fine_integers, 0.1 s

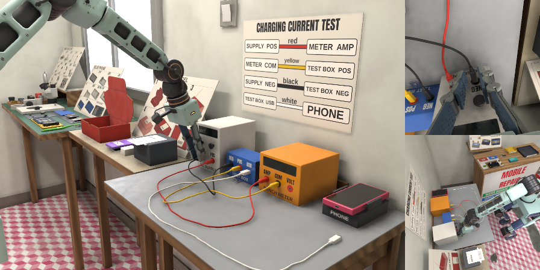R 677 171 810, 35 1 -94, -7 100 -1, 23. Base. Camera 47 -700 1152, 58 77 -25, 80 -60 -1
67667,17127,80969,-1046,27793,-4,2318,0,0,0

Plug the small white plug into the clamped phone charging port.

67047,16967,82169,-1040,27797,-10,2316,1,0,0
